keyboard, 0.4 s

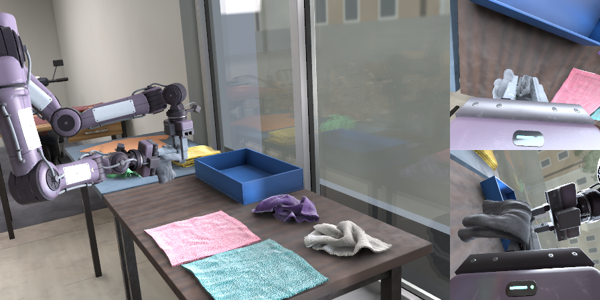R -209 372 1456, 74 11 67, 24 -96 -11, 14. L -181 384 1485, 0 100 -1, 64 0 -77, 29. Base. Camera 544, -2 25 97, 100 8 0

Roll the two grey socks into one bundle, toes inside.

R> x6 L> s1 x1
